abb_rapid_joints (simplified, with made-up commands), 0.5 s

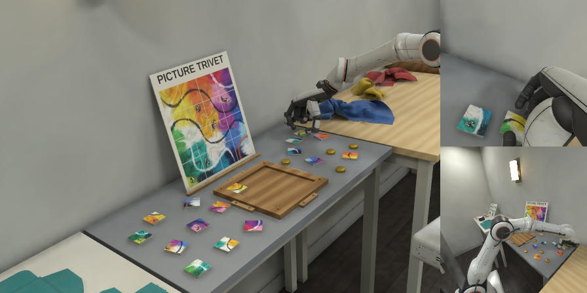R joints 10 28 86 26 40 -43, 776 -5 834, 0 26 -97, 100 6 1, 29, tips 23 32 155, 23 102 158, 9 62 105, -14 57 94, -30 55 85. Torso joints 334. Base. Camera -401 1234 1528, 74 -54 -40, -61 -79 -8
MoveAbsJ [9.7,28.3,86.5,26.1,40.4,-43.1], v10, fine, tool0;
g_MoveTo 28.9;
Set_thumb [23.3,31.8,155.3];
Set_index [22.9,102.1,157.5];
Set_middle [8.7,61.9,105.0];
Set_ring [-13.9,56.8,93.8];
Set_little [-30.2,55.2,84.7];
Set_torso [333.6];
Set_base [0.0,0.0,0.0];

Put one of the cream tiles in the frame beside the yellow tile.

MoveAbsJ [9.8,29.0,87.1,27.2,38.9,-43.5], v20, fine, tool0;
g_MoveTo 29.0;
Set_thumb [23.4,32.4,155.3];
Set_index [22.9,102.6,157.1];
Set_middle [8.7,61.9,104.5];
Set_ring [-14.0,57.1,93.5];
Set_little [-30.0,55.2,84.1];
